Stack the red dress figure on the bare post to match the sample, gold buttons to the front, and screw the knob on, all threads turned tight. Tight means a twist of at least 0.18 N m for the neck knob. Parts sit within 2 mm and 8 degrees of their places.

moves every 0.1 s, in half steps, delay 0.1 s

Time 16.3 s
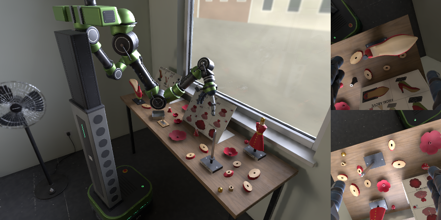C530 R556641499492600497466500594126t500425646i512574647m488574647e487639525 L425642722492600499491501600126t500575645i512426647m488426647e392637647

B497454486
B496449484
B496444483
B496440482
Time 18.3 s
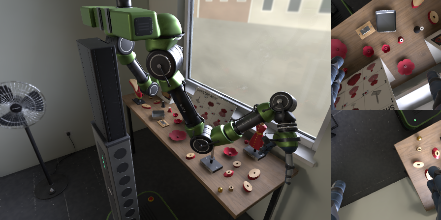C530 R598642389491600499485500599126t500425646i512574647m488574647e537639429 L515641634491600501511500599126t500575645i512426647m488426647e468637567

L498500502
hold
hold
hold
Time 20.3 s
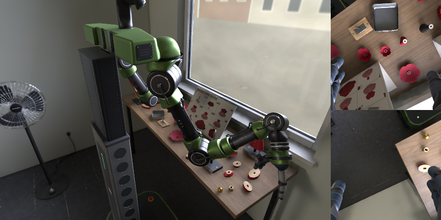C530 R598664390491600499485500599126t500425646i512574647m488574647e536659429 L514664634491600501511500599126t500575645i512426647m488426647e467657567

R496550501e502552500 L496552499e502552502
R496550499e502552500 L496550499e502552502
R496544499e504550499 L496544499e503550505
R498532500e509542498 L498532500e505542505
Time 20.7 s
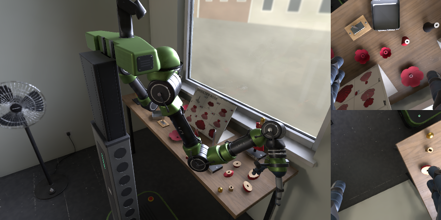C530 R598673390491600499485500599126t500425646i512574647m488574647e536668429 L514673634491600501511500599126t500575645i512426647m488426647e467666567

R498516500 L498518502
hold
hold
hold
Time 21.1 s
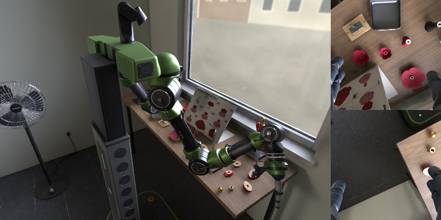C530 R598676390491600499485500599126t500425646i512574647m488574647e537674429 L514676634491600501511500599126t500575645i512426647m488426647e468671567

L478510510501482494500t500495500i500505500m500505500
L459520525504460489500t500488500i500512500m500512500
L431534542506436481500t500488500i500512500m500512500
L415542553509420475500t500489500i500511500m500511500
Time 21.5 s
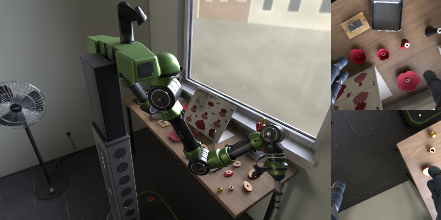C530 R598676390491600499485500599126t500425646i512574647m488574647e537674429 L511678637495600501498499600116t500567646i512434647m488434647e466672567

L403546559511410474500t500489500i500511500m500511500
L399550560511406472500t500489500i500511500m500511500
L399550560513404472500t500489500i500511500m500511500
L401552559513404472500t500490500i500510500m500510500
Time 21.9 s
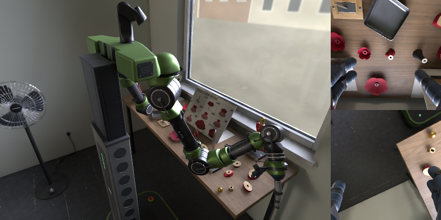C530 R598676390491600499485500599126t500425646i512574647m488574647e537674429 L496686647510599508448499585089t500554646i512448647m488448647e458675567

L401550559515404474500t500492500i500506500m500506500
L403552559515406474500t500499500i500502500m500502500
L403552559515406474500t500494500i500505500m500505500
L405552559515404474500t500482498i500515499m500515499
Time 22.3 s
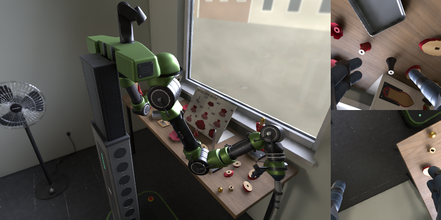C530 R598676390491600499485500599126t500425646i512574647m488574647e537674429 L480695658517596523411505545075t500546646i512454647m488454647e452676567

L408554558517404477500t500495500i500504500m500504500
L410556556518404479500t500505500i500497500m500497500
L414558555517404483500t500510500
L417562553515402487500
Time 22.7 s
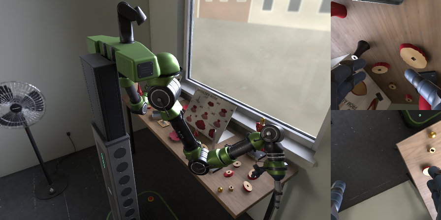C530 R598676390491600499485500599126t500425646i512574647m488574647e537674429 L465704669513591541402518491065t500541646i512459647m488459647e448676570

L425566551512402492500
L434568547507406495500
L451560535500424500500
L467546522494444501500
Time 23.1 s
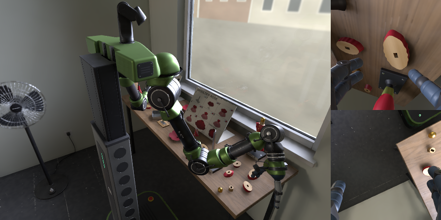C530 R598676390491600499485500599126t500425646i512574647m488574647e537674429 L452715678492588547423524442071t500545645i512456647m488456647e447672578

L482526511494468501500
hold
hold
hold
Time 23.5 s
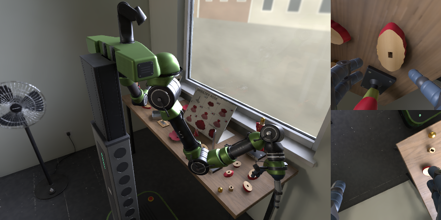C530 R598676390491600499485500599126t500425646i512574647m488574647e537674429 L449720680483589542435522427071t500545645i512456647m488456647e448667586

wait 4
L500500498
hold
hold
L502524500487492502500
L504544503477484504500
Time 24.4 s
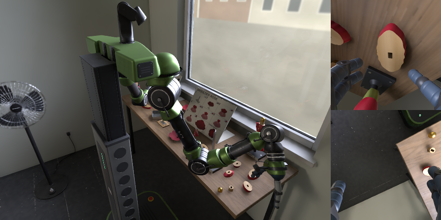C530 R598676390491600499485500599126t500425646i512574647m488574647e537674429 L449720680483589542435522427071t500545645i512456647m488456647e448667586

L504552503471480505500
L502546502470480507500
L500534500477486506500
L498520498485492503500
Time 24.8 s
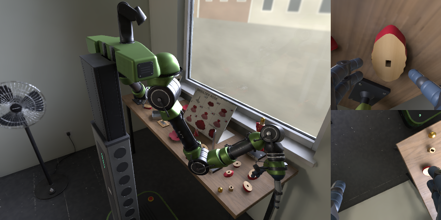C530 R598676390491600499485500599126t500425646i512574647m488574647e537674429 L450728681477593527442509419071t500545645i512456647m488456647e451657598

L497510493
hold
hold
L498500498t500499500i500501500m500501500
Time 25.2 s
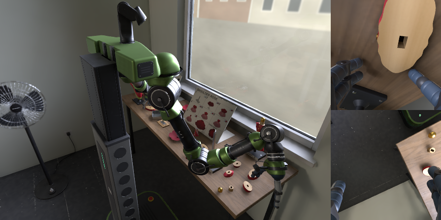C530 R598676390491600499485500599126t500425646i512574647m488574647e536674429 L450731680474594520445503417072t500545645i512456647m488456647e453649605

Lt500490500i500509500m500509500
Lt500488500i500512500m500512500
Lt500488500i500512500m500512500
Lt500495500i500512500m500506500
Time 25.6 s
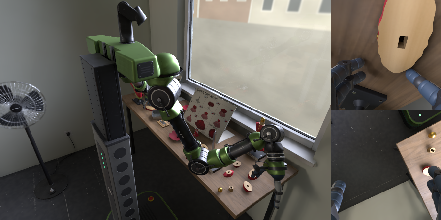C530 R598676390491600499485500599126t500425646i512574647m488574647e536674429 L450731681474595520445503417059t500538645i512460647m488463647e453649605

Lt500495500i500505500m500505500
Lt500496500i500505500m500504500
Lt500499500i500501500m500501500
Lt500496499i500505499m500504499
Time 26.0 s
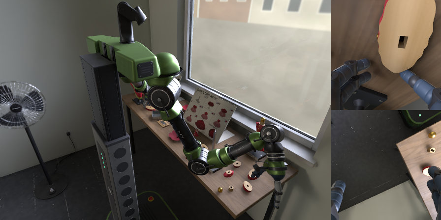C530 R598676390491600499485500599126t500425646i512574647m488574647e536674429 L450731681474595520445503417045t500530645i512467647m488470647e453649605

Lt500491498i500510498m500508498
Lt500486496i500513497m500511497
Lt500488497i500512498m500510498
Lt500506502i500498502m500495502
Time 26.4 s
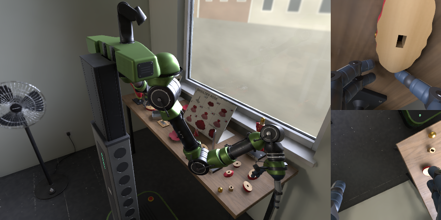C530 R598676390491600499485500599126t500425646i512574647m488574647e536674429 L450732680474595520445503417025t500520643i512477645m488479645e453649605

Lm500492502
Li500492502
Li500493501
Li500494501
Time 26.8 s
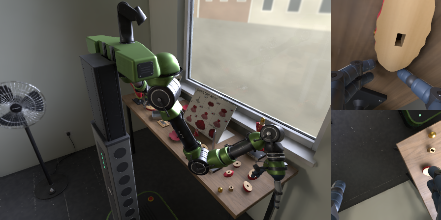C530 R598676390491600499485500599126t500425646i512574647m488574647e537674429 L450731680474595520445503417036t500527645i512475646m488473646e453649605

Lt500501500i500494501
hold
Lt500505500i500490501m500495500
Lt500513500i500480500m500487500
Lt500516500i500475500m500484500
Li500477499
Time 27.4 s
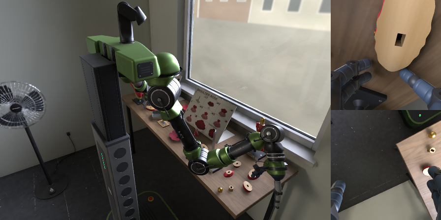C530 R598676390491600499485500599126t500425646i512574647m488574647e536674429 L450731680474595520445503417048t500533646i512467646m488468647e453649605

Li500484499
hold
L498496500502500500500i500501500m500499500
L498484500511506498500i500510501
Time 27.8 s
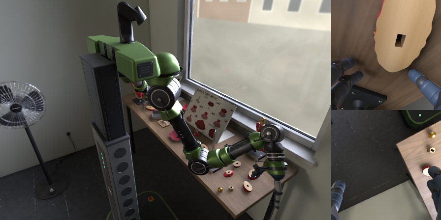C530 R598676390491600499485500599126t500425646i512574647m488574647e537674429 L450732680474595520445503417077t500545645i512444646m488456646e453649605

L499470496519512495500i500511501
L497456493526516493500i500509501
L498440491532518494500i500505500
L497442493529516495500
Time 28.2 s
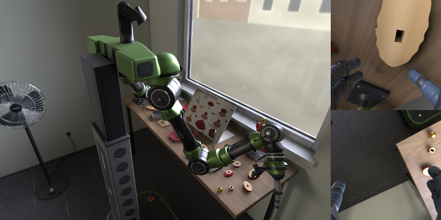C530 R598676390491600499485500599126t500425646i512574647m488574647e537674429 L450728681478593529441511420073t500545645i512454647m488456646e451659596

L499460494519512497500
L498480498
hold
hold
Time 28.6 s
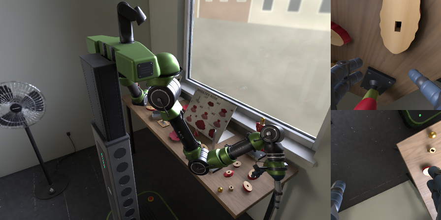C530 R598676390491600499485500599126t500425646i512574647m488574647e536674429 L450720680483589542435522427072t500545645i512456646m488456646e448667586

L498500500
hold
R498490498e502490500 L498490498e500492500
R498474498e502474500 L498474498e500476500
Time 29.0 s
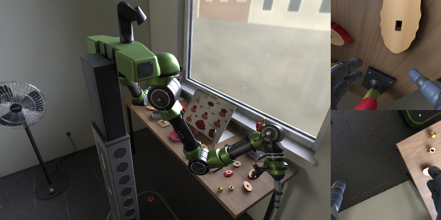C530 R598676390491600499485500599126t500425646i512574647m488574647e537674429 L450720680483589542435522427072t500545645i512456646m488456646e448667586

R498456500e502458500 L498456500e500458500
R498450500e500450500 L498448500e500448500
R498454500e500452502 L498452500e500450500
R498470500e500468502 L498468498e500466500
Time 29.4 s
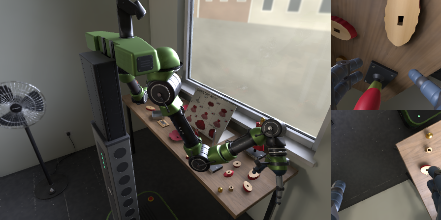C530 R598669390491600499485500599126t500425646i512574647m488574647e537668429 L450713680483589542435522427072t500545645i512456646m488456646e448662586

hold
hold
hold
L508508491505510497500
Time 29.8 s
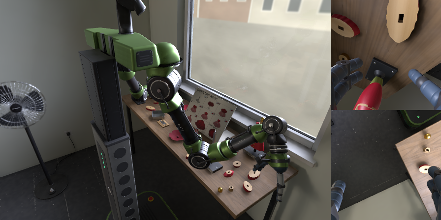C530 R598666390491600499485500599126t500425646i512574647m488574647e536664429 L450711680483589542435522427072t500545645i512456646m488456646e448658586

L520518479507520493500
L540534459505522495500
L555540445500514498500
L552540449493500503500
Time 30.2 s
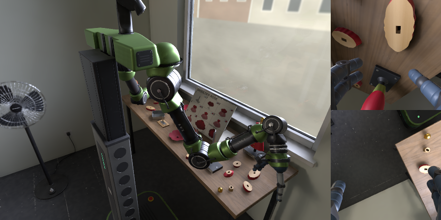C530 R598666390491600499485500599126t500425646i512574647m488574647e537664429 L454714676489588546429526434072t500545645i512456646m488456646e448661580

L538534462489488504500
L518520481491488504500
R498498500 L506510491
hold
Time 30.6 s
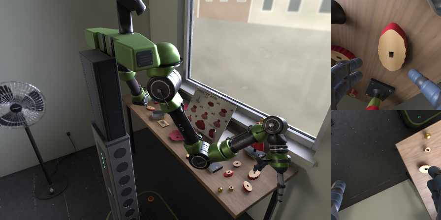C530 R598666390491600499485500599126t500425646i512574647m488574647e537664429 L460720670485590541432521430072t500545645i512456646m488456646e451662578

hold
hold
hold
L500524502487492504500
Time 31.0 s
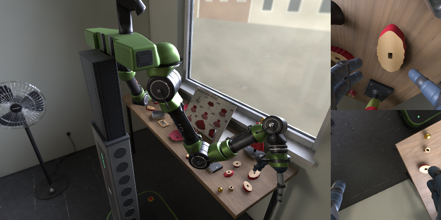C530 R598666390491600499485500599126t500425646i512574647m488574647e537664429 L460720669485590541432520430072t500545645i512456646m488456646e451662578

L501546504475484505500
L501556506470482509500
L500550502472484509500
L498534500482490507500
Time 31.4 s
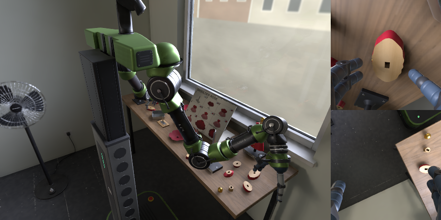C530 R598666390491600499485500599126t500425646i512574647m488574647e537664429 L460727670479594528437508423072t500545645i512456646m488456646e454656587

L498520498
hold
hold
hold
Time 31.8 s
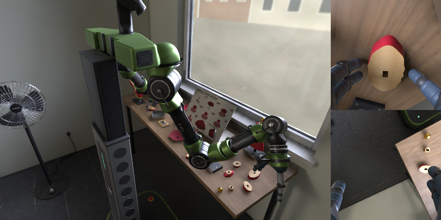C530 R598666390491600499485500599126t500425646i512574647m488574647e537664429 L460731670475594522439502420072t500545645i512456646m488456646e457648595

L498500498t500496500i500504500m500504500
Lt500488500i500512500m500512500
Lt500488500i500512500m500512500
Lt500488500i500512500m500512500
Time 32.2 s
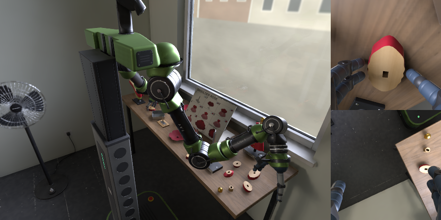C530 R598666390491600499485500599126t500425646i512574647m488574647e537664429 L461731670476594522439503420060t500538646i512461647m488462647e457648595

Lt500499500i500501500m500501500
Lt500494498i500504499m500504499
Lt500489497i500508499m500509498
Lt500486497i500510499m500511498
Li500511498m500511498
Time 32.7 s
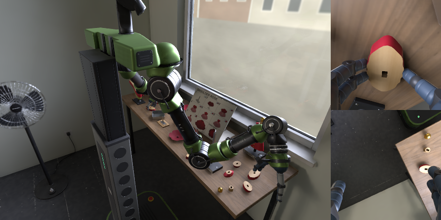C530 R598666390491600499485500599126t500425646i512574647m488574647e537664429 L460731670476595522439503420051t500533645i512465646m488466646e457648595

Lt500486497i500512498m500513497
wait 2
L500494500502504498500
L502488502507510497500
L504476501513516494500
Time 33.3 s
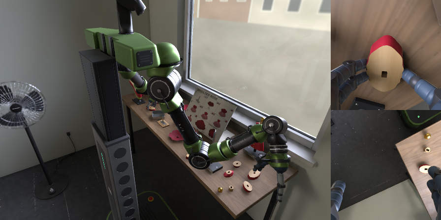C530 R598666390491600499485500599126t500425646i512574647m488574647e537664429 L461731670476595522439503421049t500532645i512466646m488466646e457649595

L504462499518522493500
L506452491518526489500
L509442485519530487500
L517434477517538487500
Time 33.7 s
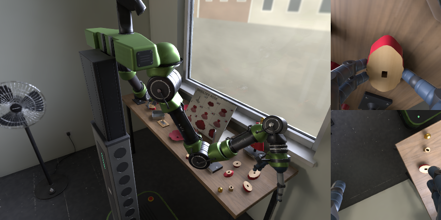C530 R598666390491600499485500599126t500425646i512574647m488574647e537664429 L462726670483593532431512429049t500532645i512466646m488467646e453658585

L524426468515544487500
L533420453512554488500
L542416439510562490500
L552414420507570493500
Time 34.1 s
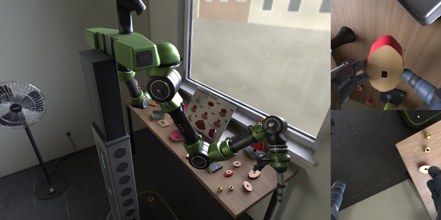C530 R598666390491600499485500599126t500425646i512574647m488574647e537664429 L466714665500591542417524449049t500532645i512466646m488467646e449666570

L563414404505574497500
L567418393504574501500
L572424387504574503500
L573430384503574505500
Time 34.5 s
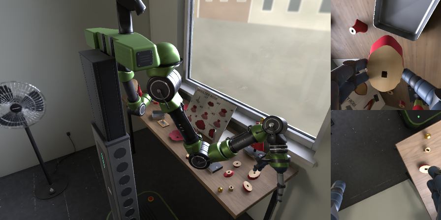C530 R598666390491600499485500599126t500425646i512574647m488574647e537664429 L476700650521589541405528488049t500532645i512466646m488467646e445671555

L573436382501572504500
L574440380501570504500
L574442378503570505500
L576444376503570505500
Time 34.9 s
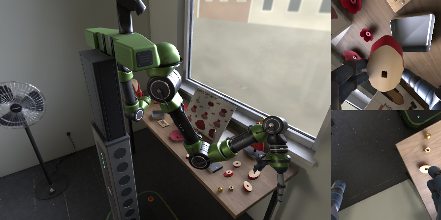C530 R598666390491600499485500599126t500425646i512574647m488574647e537664429 L489688630533589531407524529049t500532645i512466646m488467646e442674544

L576446376503568505500
L576450376504568503500
L577452374504568501500
L575452374504568499500
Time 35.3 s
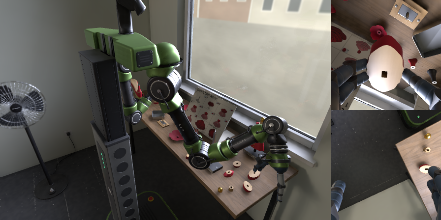C530 R598666390491600499485500599126t500425646i512574647m488574647e537664429 L501679608540590519425520564049t500532645i512466646m488467646e439674538

L575452372504568499500
L575454372504568499500
L577456372505566497500
L577458372505566495500
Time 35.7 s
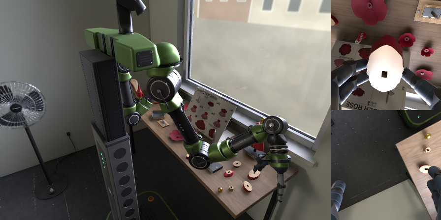C530 R598666390491600499485500599126t500425646i512574647m488574647e537664429 L514671586544589505456517588049t500532645i512466646m488467646e439674536

L577458370503566494500
L576460370503566494500
L576462368501564494500
L576464368501564494500
